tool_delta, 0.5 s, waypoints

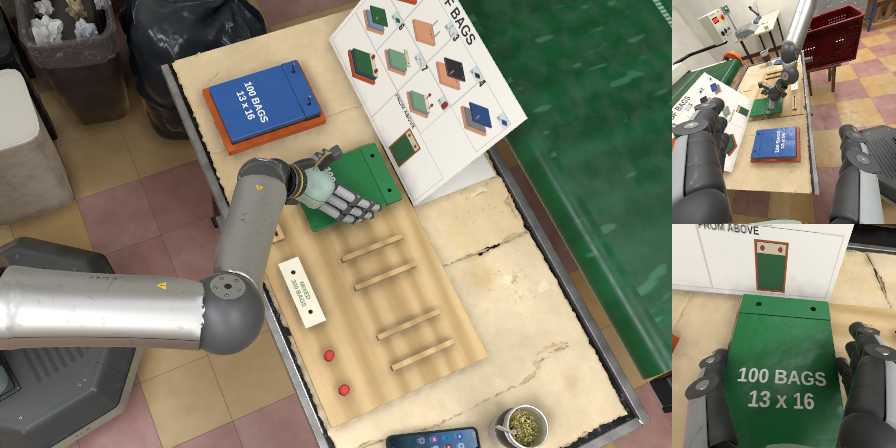R 165 1192 548, 71 64 30, 49 -13 -86, 126, tips 0 -75 144, 23 79 144, 0 79 144, -23 68 146. L -185 884 786, 53 41 -75, -84 35 -41, 126, tips 0 76 145, 23 -74 147, 0 -74 147, -23 -74 147. Base. Camera 2013, 11 93 36, 99 -12 0

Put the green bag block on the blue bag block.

R507502494500500500495t500504501i500500500m500500500r500489503 L500500500500500500500 B500500500
